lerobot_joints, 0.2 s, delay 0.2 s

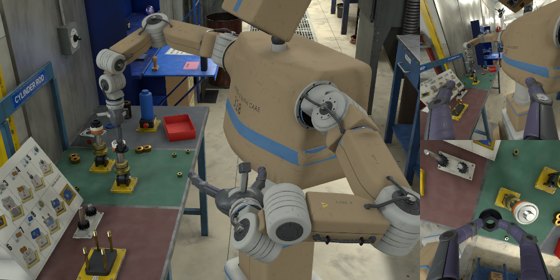R joints 107 63 -125 93 -70 6 -138, 357 -480 224, 0 0 -100, -23 -97 0, 23, tips 0 -19 145, 0 20 146. L joints 41 73 -29 103 -66 73 125, 281 257 484, -22 -97 -7, -97 23 -6, 126, tips 0 75 146, 0 -74 147. Torso joints 674. Base. Camera 641 1047 1013, -34 -82 -46, -92 39 -3
{"right_j1.pos": 106.8, "right_j2.pos": 63.5, "right_j3.pos": -125.0, "right_j4.pos": 93.0, "right_j5.pos": -69.6, "right_j6.pos": 6.3, "right_j7.pos": -138.4, "right_grip.pos": 18, "right_thumb_x.pos": 0.0, "right_thumb_y.pos": -19.1, "right_thumb_z.pos": 145.0, "right_index_x.pos": 0.0, "right_index_y.pos": 20.4, "right_index_z.pos": 145.7, "left_j1.pos": 40.8, "left_j2.pos": 73.2, "left_j3.pos": -29.2, "left_j4.pos": 102.6, "left_j5.pos": -66.4, "left_j6.pos": 72.7, "left_j7.pos": 124.8, "left_grip.pos": 100, "left_thumb_x.pos": 0.0, "left_thumb_y.pos": 74.6, "left_thumb_z.pos": 146.0, "left_index_x.pos": 0.0, "left_index_y.pos": -74.1, "left_index_z.pos": 146.5, "t1.pos": 674.3, "forward.pos": 0.0, "left.pos": 0.0, "turn_left.pos": 0.0}

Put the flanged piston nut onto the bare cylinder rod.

{"right_j1.pos": 114.8, "right_j2.pos": 72.4, "right_j3.pos": -125.1, "right_j4.pos": 89.6, "right_j5.pos": -78.8, "right_j6.pos": 7.4, "right_j7.pos": -146.6, "right_grip.pos": 6, "right_thumb_x.pos": 0.0, "right_thumb_y.pos": 11.2, "right_thumb_z.pos": 129.2, "right_index_x.pos": 0.0, "right_index_y.pos": -22.7, "right_index_z.pos": 119.8, "left_j1.pos": 41.1, "left_j2.pos": 73.1, "left_j3.pos": -29.5, "left_j4.pos": 102.4, "left_j5.pos": -66.6, "left_j6.pos": 72.7, "left_j7.pos": 124.7, "left_grip.pos": 100, "left_thumb_x.pos": 0.0, "left_thumb_y.pos": 74.6, "left_thumb_z.pos": 146.0, "left_index_x.pos": 0.0, "left_index_y.pos": -74.1, "left_index_z.pos": 146.5, "t1.pos": 674.3, "forward.pos": 0.0, "left.pos": 0.2, "turn_left.pos": 0.0}
